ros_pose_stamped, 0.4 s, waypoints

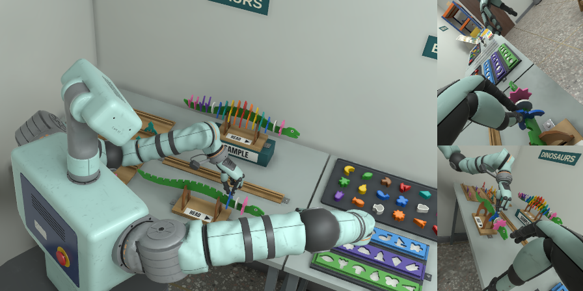R 500 -236 172, -32 32 -89, 41 89 17, 81, tips 13 -10 103, 18 89 104, 3 90 105. L 503 18 126, 0 -4 -100, -49 87 -3, 0, tips 13 -31 105, 14 -44 106, 5 -37 56. Base. Camera -416 -812 1354, 54 53 -65, 74 -67 7
right_pose: {position: {x: 0.4997, y: -0.2363, z: 0.1716}, orientation: {x: -0.191, y: -0.954, z: -0.129, w: 0.192}}
right_gripper: {position: 0.0806}
right_thumb: {thumb_x: 0.0126, thumb_y: -0.0104, thumb_z: 0.1033}
right_index: {index_x: 0.0178, index_y: 0.0890, index_z: 0.1043}
right_middle: {middle_x: 0.0034, middle_y: 0.0896, middle_z: 0.1053}
left_pose: {position: {x: 0.5030, y: 0.0184, z: 0.1264}, orientation: {x: 0.251, y: -0.968, z: 0.020, w: 0.008}}
left_gripper: {position: 0.0000}
left_thumb: {thumb_x: 0.0127, thumb_y: -0.0312, thumb_z: 0.1047}
left_index: {index_x: 0.0139, index_y: -0.0436, index_z: 0.1056}
left_middle: {middle_x: 0.0055, middle_y: -0.0367, middle_z: 0.0559}
base: {forward: 0.0000, left: 0.0000, turn_left: 0.000}

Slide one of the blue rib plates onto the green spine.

right_pose: {position: {x: 0.4997, y: -0.2361, z: 0.1717}, orientation: {x: -0.191, y: -0.954, z: -0.128, w: 0.191}}
right_thumb: {thumb_x: 0.0126, thumb_y: -0.0103, thumb_z: 0.1033}
left_pose: {position: {x: 0.5030, y: 0.0179, z: 0.1245}, orientation: {x: 0.251, y: -0.968, z: 0.020, w: 0.008}}
left_thumb: {thumb_x: 0.0143, thumb_y: -0.0378, thumb_z: 0.1027}
left_index: {index_x: 0.0149, index_y: -0.0383, index_z: 0.1038}
left_middle: {middle_x: 0.0055, middle_y: -0.0367, middle_z: 0.0558}
base: {forward: -0.0001, left: 0.0000, turn_left: 0.000}
